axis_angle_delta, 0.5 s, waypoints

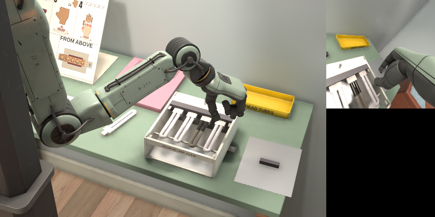R 427 -364 139, 2 -4 -100, 45 -89 4, 13, tips 19 33 149, 20 79 150, 8 52 89, -13 48 79. Base. Camera -609 -530 1017, 73 25 -64, 33 -94 1

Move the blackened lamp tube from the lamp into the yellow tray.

position: 0.5 6.1 -0.9; rotation: -0.02 -0.01 -1.00 24.0; gripper: 1.0; thumb: 0.0 0.3 0.0; index: 0.0 -0.2 0.0; middle: 0.0 0.1 0.0; ring: 0.0 0.0 0.1
base: 0.0 0.0 0.0
